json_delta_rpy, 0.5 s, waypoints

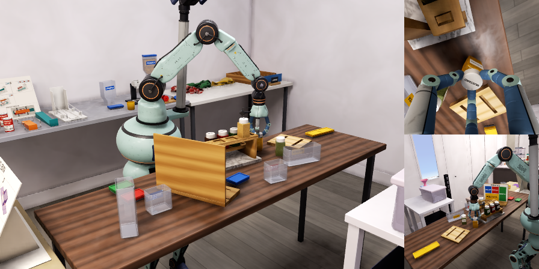R 321 389 889, 0 1 -100, -59 81 0, 34, tips 0 -24 146, 22 13 146, -22 13 146. Base. Camera 1535 -922 1470, -75 59 -31, 62 78 -2

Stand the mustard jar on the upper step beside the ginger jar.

{"arm": {"position": {"x": -3.4, "y": -9.8, "z": 73.8}, "rotation": {"roll": 0.1, "pitch": -0.1, "yaw": -3.6}, "grip": 0.13, "thumb": {"thumb_x": 0.0, "thumb_y": 14.5, "thumb_z": -6.1}, "index": {"index_x": -18.0, "index_y": -10.5, "index_z": -9.1}, "middle": {"middle_x": 18.8, "middle_y": -10.5, "middle_z": -9.3}}}
